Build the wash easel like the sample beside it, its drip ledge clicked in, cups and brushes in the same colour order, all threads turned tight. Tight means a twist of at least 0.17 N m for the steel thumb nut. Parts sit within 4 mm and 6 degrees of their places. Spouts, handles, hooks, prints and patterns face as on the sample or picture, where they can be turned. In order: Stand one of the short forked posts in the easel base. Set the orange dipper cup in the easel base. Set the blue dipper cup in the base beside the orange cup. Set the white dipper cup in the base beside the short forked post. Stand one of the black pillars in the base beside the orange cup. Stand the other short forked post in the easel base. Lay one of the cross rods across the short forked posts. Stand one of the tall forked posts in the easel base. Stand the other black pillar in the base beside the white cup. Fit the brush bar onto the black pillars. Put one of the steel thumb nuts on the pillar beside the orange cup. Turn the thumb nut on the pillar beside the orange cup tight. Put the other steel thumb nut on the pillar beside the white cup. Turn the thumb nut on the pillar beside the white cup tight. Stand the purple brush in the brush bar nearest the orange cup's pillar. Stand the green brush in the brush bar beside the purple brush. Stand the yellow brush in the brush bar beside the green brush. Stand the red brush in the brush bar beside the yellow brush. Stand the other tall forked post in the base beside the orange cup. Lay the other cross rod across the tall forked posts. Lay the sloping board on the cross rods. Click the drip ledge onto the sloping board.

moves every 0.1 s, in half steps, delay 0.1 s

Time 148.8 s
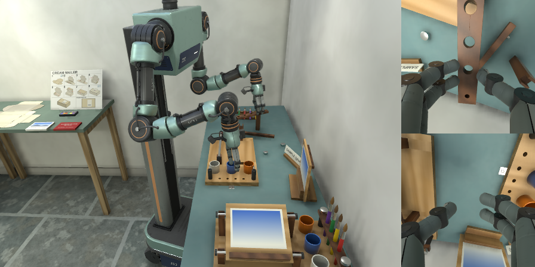C529 R520648449511599498491503600029t500476646i512523646m488523646e440615465 L566652572508598484487517598021t500519645i512481646m488481646e491623607

hold
hold
B500497499
B501489494
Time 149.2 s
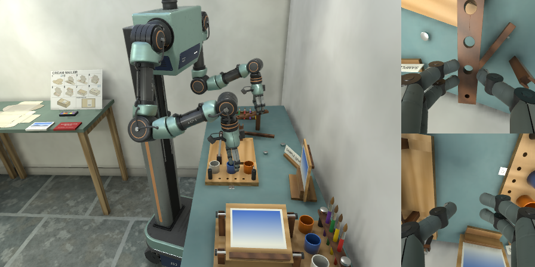C529 R520648449511599498491503600029t500476646i512523646m488523646e439615465 L566652572508598484487517598021t500519645i512481646m488481646e492623608

B501476487
B502463480
B502452474
B502443470
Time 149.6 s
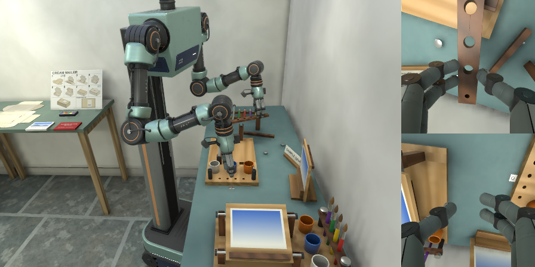C529 R512647437511599497495504600029t500476646i512523646m488523646e434615458 L563653558507598483491517598021t500519645i512481646m488481646e490623598

B501436466
B502432464
B502431462
B502434464
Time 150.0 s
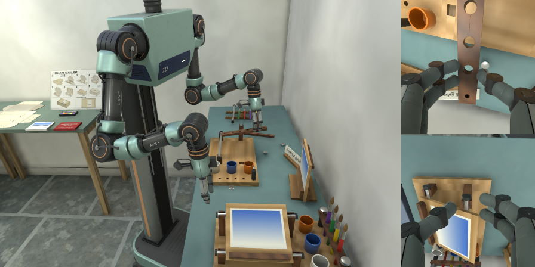C529 R490648406511599496505503600029t500476646i512523646m488523646e415615436 L552652522506598483501517599021t500519645i512481646m488481646e485623571

B501436465
B501443469
B501453474
B501464480
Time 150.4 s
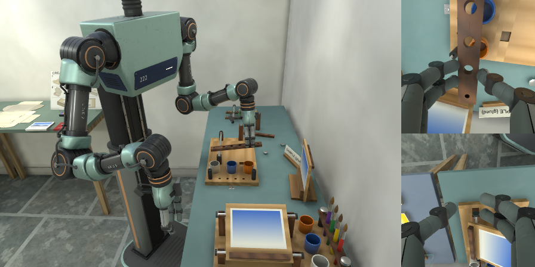C529 R466648380510599495514503599029t500476646i512523646m488523646e394615417 L539652489504598483510516598021t500519645i512481646m488481646e476623544

B501476487
B501489494
hold
hold
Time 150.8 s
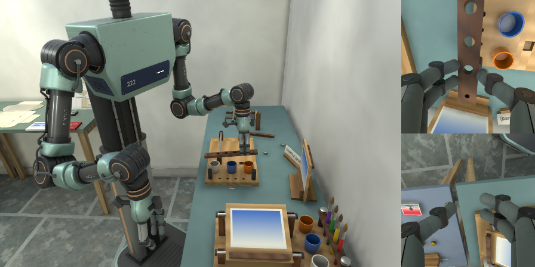C529 R457648371510599495518503598029t500476646i512523646m488523646e384615409 L533652478504598483513517598021t500519645i512481646m488481646e472623533

hold
hold
hold
hold
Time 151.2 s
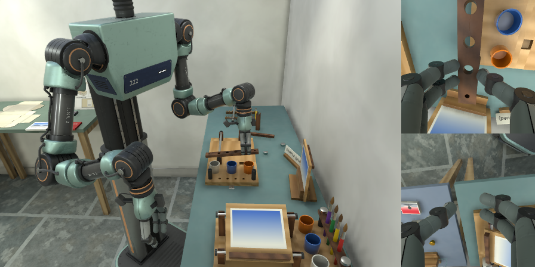C529 R458648372510599495518503598029t500476646i512523646m488523646e384615409 L534652479504598483513517598021t500519645i512481646m488481646e472623533

hold
hold
hold
L501518504501500502500
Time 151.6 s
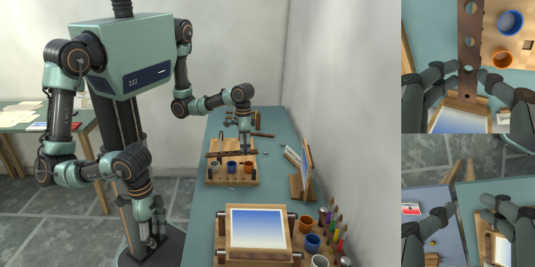C529 R457648372510599495518503598029t500476646i512523646m488523646e384615409 L534652478504598483513517598021t500519645i512481646m488481646e472623533

L503538505503500505500
L505556507505500507500
L506558505505500507500
L503552505503500505500
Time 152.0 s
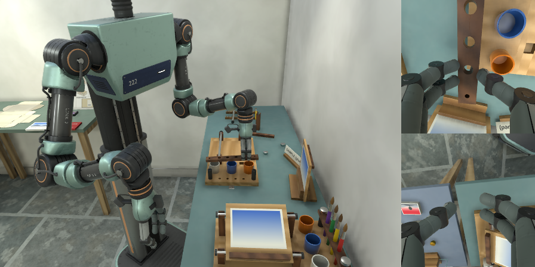C529 R457648372510599495518503598029t500476646i512523646m488523646e384615409 L535659479501599485513515598021t500519645i512481646m488481646e473623534

L502538503
L500518503
hold
hold
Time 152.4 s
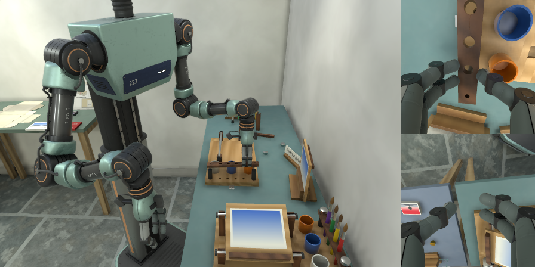C529 R458648372510599495518503598029t500476646i512523646m488523646e384615409 L536668479499599486512514598021t500519645i512481646m488481646e473623535

hold
L497500502502502503500
L494502502505504507500
hold
L497500502502500503500
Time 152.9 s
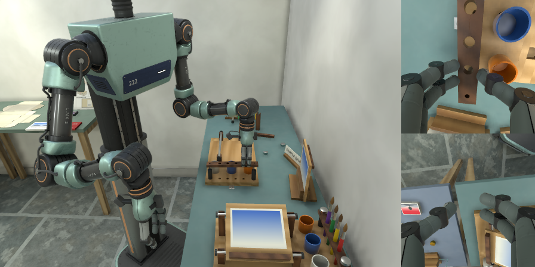C529 R457648372510599495518503598029t500476646i512523646m488523646e384615409 L535668480497599487513513598021t500519645i512481646m488481646e474623534

Lt500480492i500516494m500516494
L500498503
hold
L498500501497500500500
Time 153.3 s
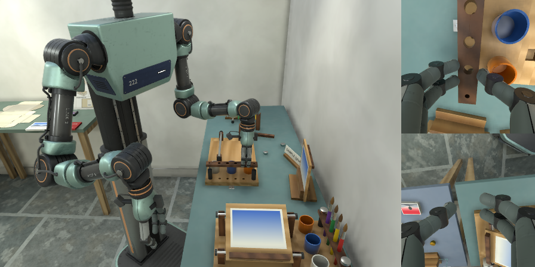C529 R458648372510599495518503598029t500476646i512523646m488523646e384615409 L535668480495599489513512598021t500519645i512481646m488481646e475623534

L498502501496500501500
L500504503
L500508503
L500514503
